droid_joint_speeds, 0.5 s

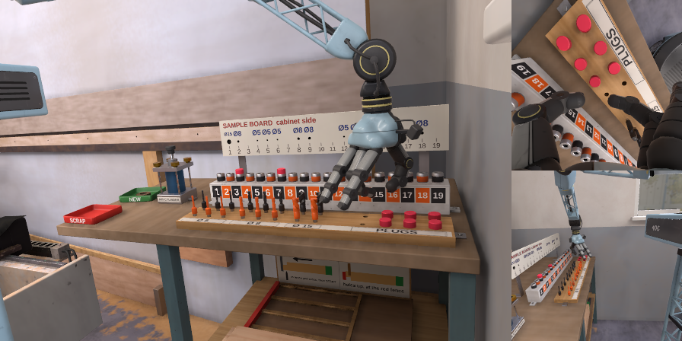R joints 38 71 -43 82 59 49 135, 400 -693 75, 1 -2 -100, -56 83 -2, 36, tips 0 -31 158, 30 125 157, 0 28 160, -30 125 157. Torso joints 677. Base. Camera -398 -556 311, 97 16 -20, 14 -98 -10

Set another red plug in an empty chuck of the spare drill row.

[0.06, 0.08, 0.03, -0.08, 0.02, -0.03, -0.01, 0.76, 0.000, 0.000, 0.000, 0.000, 0.000, 0.000, 0.000, 0.000, 0.000, 0.000, 0.000, 0.000, 0.000, 0.000, 0.000, 0.000]
